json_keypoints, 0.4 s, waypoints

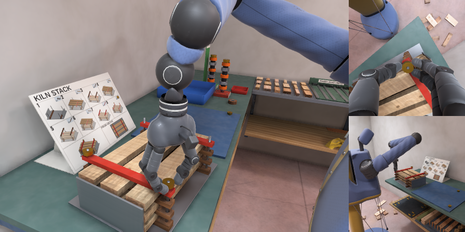R 470 252 1011, 0 0 -100, 41 91 0, 23, tips 0 -24 176, 15 21 177, -15 23 177. Base. Camera 193 617 1372, 55 -74 -39, -79 -61 5
{"arm": {"points": [470.0, 252.0, 1130.8, 461.3, 232.3, 1010.7, 479.2, 271.9, 1010.8], "thumb": [0.0, -23.8, 176.1], "index": [15.2, 21.5, 177.0], "middle": [-15.2, 22.7, 177.2]}, "base": [0.0, 0.0, 0.000]}

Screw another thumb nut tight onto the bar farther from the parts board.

{"arm": {"points": [472.8, 252.2, 1132.8, 481.7, 229.0, 1012.9, 464.3, 274.5, 1012.7], "thumb": [0.0, -26.0, 176.1], "index": [15.2, 24.2, 177.0], "middle": [-15.2, 25.3, 177.8]}, "base": [-0.1, 0.0, 0.000]}
